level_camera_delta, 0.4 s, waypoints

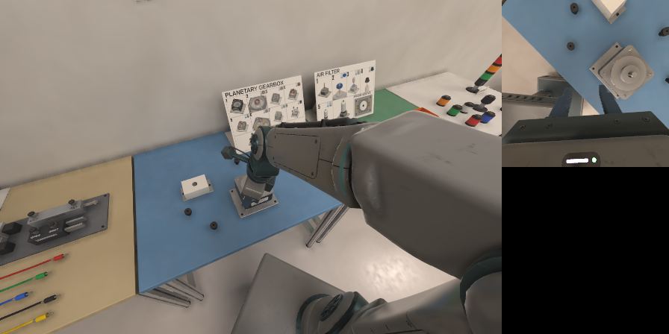R -7 474 289, -22 97 7, 26 -1 96, 48. Base. Head 26 50. Camera 690, 0 77 64, 100 0 0

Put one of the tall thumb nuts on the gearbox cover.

R470520496501424486500 B500500500
